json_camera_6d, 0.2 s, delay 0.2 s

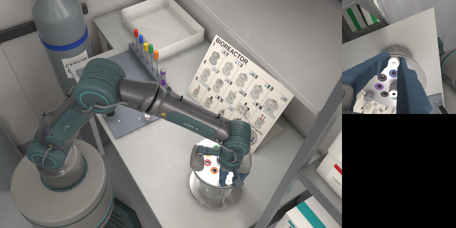R 172 216 1112, 0 61 79, -100 -7 5, 24. Base. Camera 1223, 0 -60 -80
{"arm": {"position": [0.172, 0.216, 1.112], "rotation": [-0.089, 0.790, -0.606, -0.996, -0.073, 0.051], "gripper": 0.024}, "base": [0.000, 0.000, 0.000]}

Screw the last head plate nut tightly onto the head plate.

{"arm": {"position": [0.178, 0.208, 1.117], "rotation": [-0.862, 0.404, -0.306, -0.507, -0.687, 0.520], "gripper": 0.014}, "base": [0.000, 0.000, 0.000]}
